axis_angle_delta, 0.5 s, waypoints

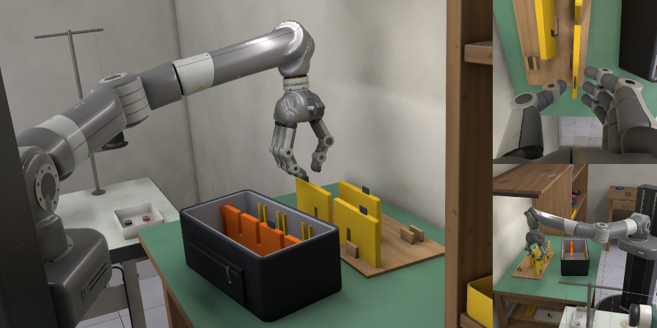R 602 -401 147, -9 -5 -99, -49 87 0, 29, tips 0 -27 176, 30 25 178, 0 25 178, -30 25 178. Base. Camera -679 -479 559, 94 16 -30, 14 -99 -10

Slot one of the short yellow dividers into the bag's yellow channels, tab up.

position: 0.0 0.0 -4.2; rotation: -1.00 0.09 0.00 0.5; gripper: 3.0; thumb: 0.0 -0.1 0.0; index: 0.0 0.1 0.0; middle: 0.0 0.1 0.0; ring: 0.0 0.1 0.0
base: 0.0 0.0 0.0
